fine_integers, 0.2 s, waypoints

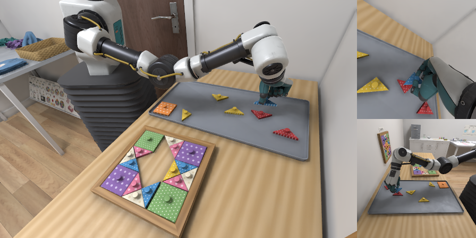R 709 -258 61, 0 -1 -100, 63 78 -1, 3, tips 18 33 106, 18 58 108, 7 44 69, -10 41 62, -22 39 56. Base. Camera 509 -783 440, -17 74 -65, 98 13 -11
70900,-25798,6060,-10468,-29607,97,329,1775,3256,10645,1829,5811,10795,673,4357,6939,-1011,4064,6163,-2176,3939,5612,0,0,0

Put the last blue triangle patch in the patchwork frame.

69158,-30106,6841,-8108,-30328,86,169,1771,3297,10571,1852,5568,10689,668,4358,6929,-1016,4073,6129,-2149,3939,5613,0,0,-3
